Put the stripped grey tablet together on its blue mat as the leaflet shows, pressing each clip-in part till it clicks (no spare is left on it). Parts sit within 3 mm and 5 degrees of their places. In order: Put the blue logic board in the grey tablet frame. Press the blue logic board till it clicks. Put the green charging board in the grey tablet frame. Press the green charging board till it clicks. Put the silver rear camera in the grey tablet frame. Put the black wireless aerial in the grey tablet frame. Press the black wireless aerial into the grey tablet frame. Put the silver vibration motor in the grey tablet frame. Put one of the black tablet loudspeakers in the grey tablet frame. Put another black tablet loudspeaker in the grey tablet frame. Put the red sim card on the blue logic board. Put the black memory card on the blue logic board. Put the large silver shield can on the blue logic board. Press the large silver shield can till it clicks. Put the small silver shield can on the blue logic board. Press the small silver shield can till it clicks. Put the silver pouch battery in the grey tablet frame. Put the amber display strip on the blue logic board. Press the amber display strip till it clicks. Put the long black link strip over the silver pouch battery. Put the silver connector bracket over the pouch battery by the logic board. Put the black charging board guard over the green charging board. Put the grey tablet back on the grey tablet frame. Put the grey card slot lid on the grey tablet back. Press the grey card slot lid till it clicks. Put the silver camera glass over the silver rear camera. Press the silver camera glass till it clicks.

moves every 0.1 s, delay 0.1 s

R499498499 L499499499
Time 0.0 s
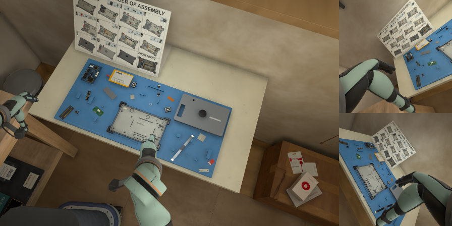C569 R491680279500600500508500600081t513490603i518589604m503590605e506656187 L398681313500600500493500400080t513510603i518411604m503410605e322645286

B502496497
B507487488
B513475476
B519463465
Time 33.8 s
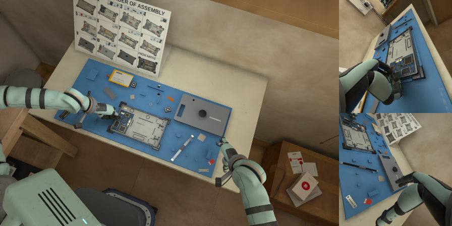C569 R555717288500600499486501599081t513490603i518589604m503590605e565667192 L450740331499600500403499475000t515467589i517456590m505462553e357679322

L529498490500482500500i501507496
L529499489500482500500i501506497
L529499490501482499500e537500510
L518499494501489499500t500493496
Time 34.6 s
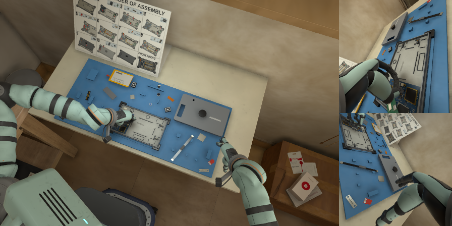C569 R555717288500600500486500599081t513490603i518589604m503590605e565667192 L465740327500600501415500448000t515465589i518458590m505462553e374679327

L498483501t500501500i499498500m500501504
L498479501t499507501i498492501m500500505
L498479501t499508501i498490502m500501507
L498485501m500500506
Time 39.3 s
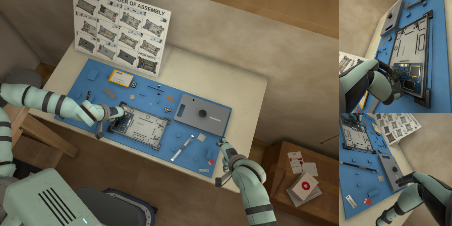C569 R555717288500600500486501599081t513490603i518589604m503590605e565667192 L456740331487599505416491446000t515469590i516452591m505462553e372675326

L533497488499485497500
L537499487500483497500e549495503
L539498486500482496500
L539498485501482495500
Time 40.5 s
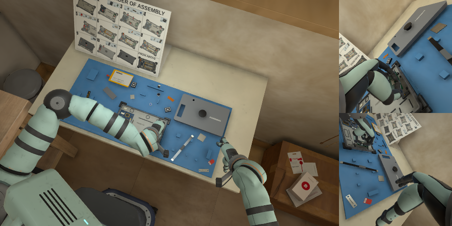C569 R556717288500600500486500599081t513490603i518589604m503590605e565667192 L499742316499600500467500406000t515469591i516452591m505462553e424673317

L498501500500500499500
L499499499
Lt502491495
hold
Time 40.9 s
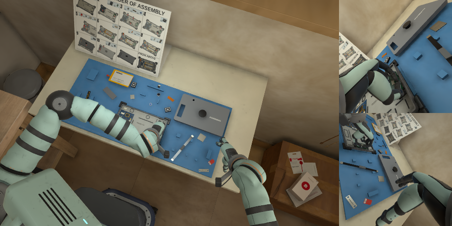C569 R555717288500600500486500599081t513490603i518589604m503590605e565667192 L499743316500600500467500406000t515469591i516452591m505462553e424674317

hold
L497498500
hold
hold
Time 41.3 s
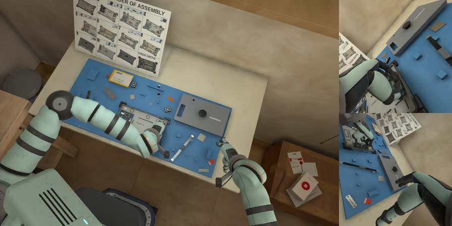C569 R556717288500600500486500599081t513490603i518589604m503590605e565667192 L498743316500600500467500406000t515469591i516452591m505462553e424674317

hold
L499500499500503500500
L499502499500505500500
L498504499
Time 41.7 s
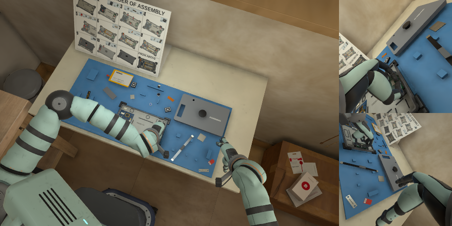C569 R556717288500600500486500599081t513490603i518589604m503590605e565667192 L498743316500600500464500407000t515469591i516452591m505462553e423675318

L498505499500501500500
L499503499
Lt501493496i500506497
Lt500497499i500502499
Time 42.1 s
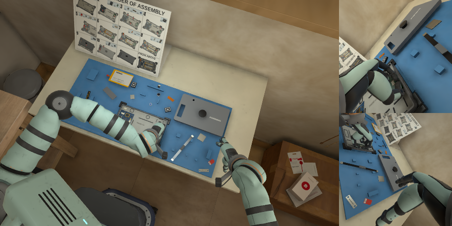C569 R555717288500600500486500599081t513490603i518589604m503590605e565667192 L498745316500600500463500407000t515470590i516452591m505462553e423676318

Lt500501500i500499500
hold
Lt500503500i500498500
hold
L499499500i500497501
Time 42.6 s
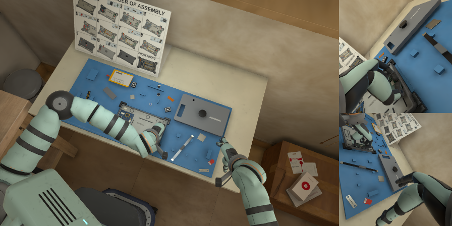C569 R556717288500600500486500599081t513490603i518589604m503590605e565667192 L498745316500600500463500407001t515471590i516452590m505462553e423676318

L499495500
L498493499
L498494499m500500501
Li499500500m500501505
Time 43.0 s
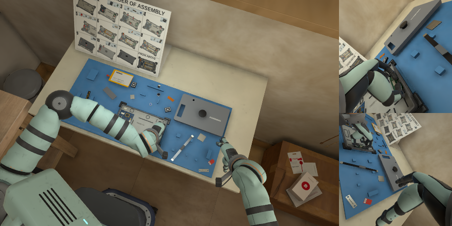C569 R556717288500600500486500599081t513490603i518589604m503590605e565667192 L498744316500600500463500407004t515472590i516449591m505462553e422675318

Lm500502506
Lm500501506
L499498500t500497500i500502500m500500506
L497498503t500498500i500501500m500500504
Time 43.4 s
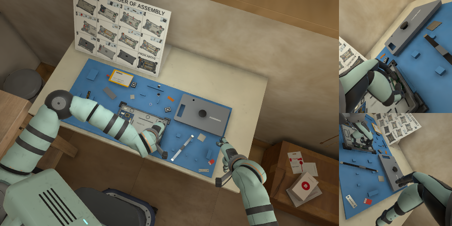C569 R556717288500600500486500599081t513490603i518589604m503590605e565667192 L498743316500600500463500407004t515473590i515449591m505464559e422675318

L495498506t500496498i500504498m500500501
L495499506t499500500i500501500m500500501
L495499505t500498499i500502499m500500499
L496502503t500500501i500500501m500500501
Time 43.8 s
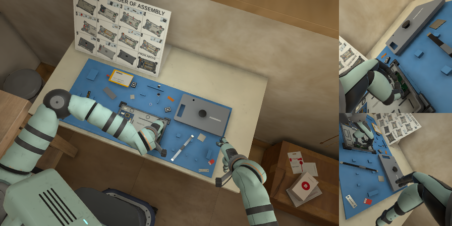C569 R556717288500600500486500599081t513490603i518589604m503590605e565667192 L497743318500600500463500407000t515470589i515452590m506464562e421675319

L498505500t500499500i500501500m500499500
L499506499t501496498i501504498m500500498
L499505499t500499500i500500501m499500500
L499507499t500497499i500502500m500500499
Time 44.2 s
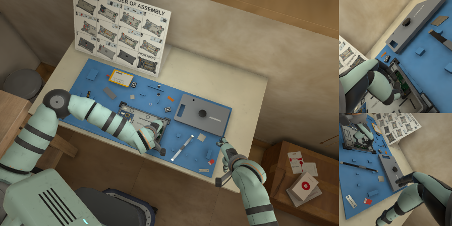C569 R555717288500600500486500599081t513490603i518589604m503590605e565667192 L497745319500600500463500407000t515469589i516453590m506463562e420676319

L499509500t501494498i501504499m500500498
Lt501493497i501506498
Lt501494498m500500497
Lt501497500i500504501m500500497
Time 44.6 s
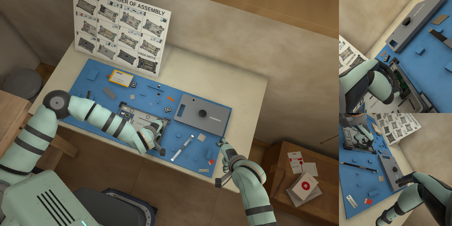C569 R555717287500600500486500599081t513490603i518589604m503590605e565667193 L497746319500600501463501407000t515465587i517455587m505464559e420677319

L499505498m500500498
L498500498t501499501i500502502m500500501
L498494498t500503502i499498503m500501503
L499489498t500506503i499495504m500500504
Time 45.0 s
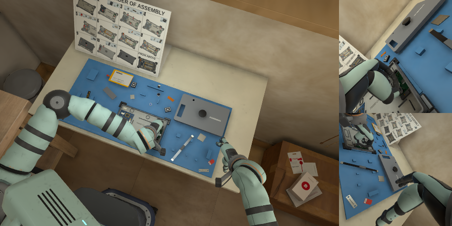C569 R555717288500600500486500599081t513490603i518589604m503590605e565667193 L497746319500600500463500407000t515465588i516456588m505464557e420677319

L498486498i499495502m500500504
L498491498m500500502
Lm500499501
L499498499
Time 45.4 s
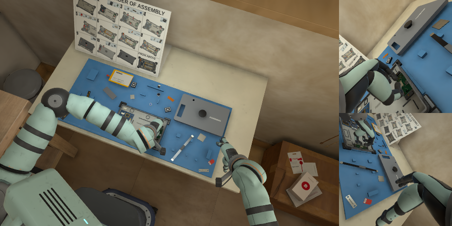C569 R555717287500600500486500599081t513490603i518589604m503590605e565667192 L497742319500600500463500407001t515470590i515451591m505464562e420674319

hold
L498497500t500503500i500497500
L495491500t500504500
L490485501
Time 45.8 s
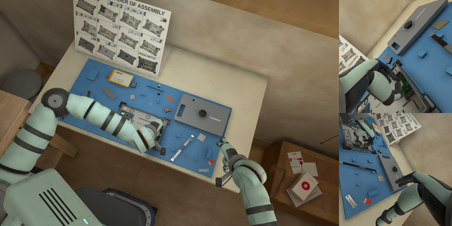C569 R556717288500600500486500599081t513490603i518589604m503590605e565667192 L496741319500600500463500407003t515472591i515449591m506463562e419673319

L476487505500501500500
L461493509
L453497511500501500500
L450499511500501500500
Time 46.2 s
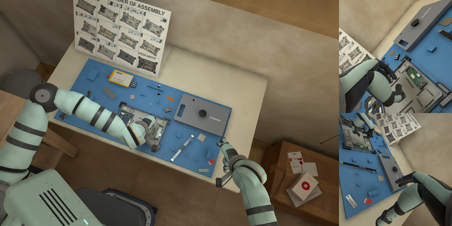C569 R556717288500600500486500599081t513490603i518589604m503590605e565667192 L487737321500600500462500408007t515475591i515447592m506463562e410670323

L449499511500501501500
L449499511500501501500
L449499511499501501500
L449499511499501501500
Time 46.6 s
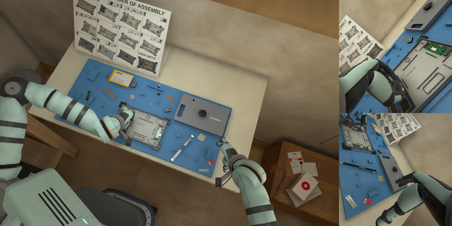C569 R555717288500600500486500599081t513490603i518589604m503590605e565667192 L465737327500600501460501408007t515475591i515447592m506463562e388669326

L449500511500501501500
L449500511500502500500
L449499512
L449499511500501501500
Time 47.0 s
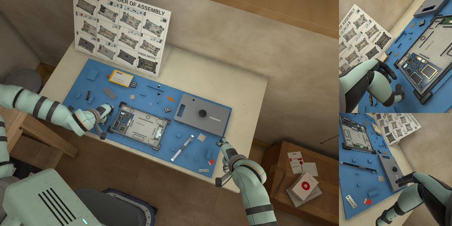C569 R555717288500600500486500599081t513490603i518589604m503590605e565667192 L441737333501600500457501410007t515475591i515447592m506463562e356670320

L450499511500501501500
L451499511
L453499510500501500500
L458499509
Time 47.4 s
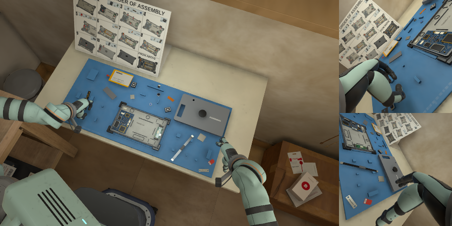C569 R555717288500600500486500599081t513490603i518589604m503590605e565667192 L419737338500600500456501410007t515475591i515447592m506463562e336670306

L471503506500501501500
L486507503
L495505501
hold
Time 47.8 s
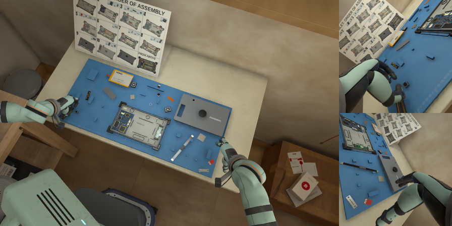C569 R555717288500600500486500599081t513490603i518589604m503590605e565667193 L409739341500600500454500411007t515475591i515447592m506463562e330670301

hold
hold
hold
hold
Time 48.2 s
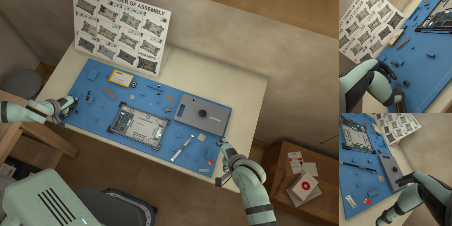C569 R555717288500600500486500599081t513490603i518589604m503590605e565667192 L409740341499600500455500411007t515475591i515447592m506463562e330670301

hold
L501499499
hold
hold
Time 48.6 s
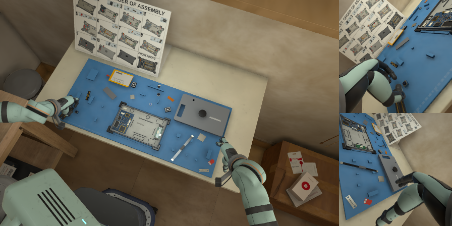C569 R555717288500600500486501599081t513490603i518589604m503590605e565667193 L409740341499600500455500411007t515475591i515447592m506463562e331670301

hold
L501503499500500499500
L502508498
L502511498e506502507
L501511498
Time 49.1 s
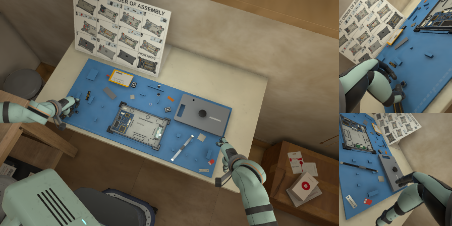C569 R555717288500600500486501599081t513490603i518589604m503590605e565667193 L410742341500600500455500411007t515475591i515447592m506463562e332671303

L500508499
L499505499
L499502499
hold
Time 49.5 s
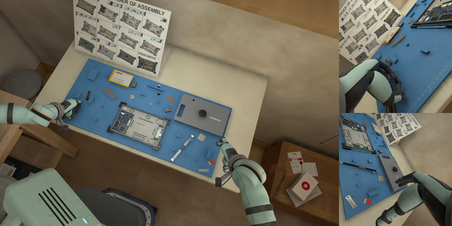C569 R555717288500600500486500599081t513490603i518589604m503590605e565667192 L410746340500600500455500411007t515475591i515447592m506463562e332672304

hold
Lt500497500i500503500
Lt500494500i500505500
hold
Lt500501500i500501500
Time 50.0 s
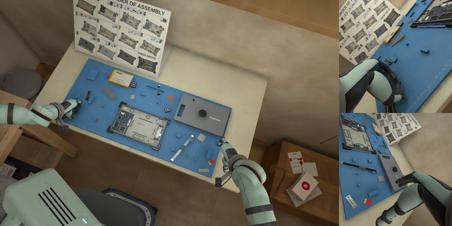C569 R555717288500600500486501599081t513490603i518589604m503590605e565667192 L410746340500600500455500411002t515472591i515450592m506463562e332672304

Lt500500498i500502498
Lt500497497i501504497m500500497
hold
L500496499i501504499
